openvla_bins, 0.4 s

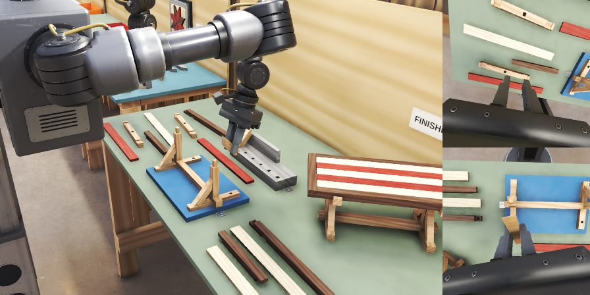R 28 -2 1186, -26 92 31, -69 -40 61, 15. L -263 -226 1538, 0 89 46, 50 40 -77, 24. Base. Camera 714, 1 -89 -46

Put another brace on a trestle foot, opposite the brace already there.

124 132 119 113 160 147 0 128 128 128 128 128 128 55 128 128 128
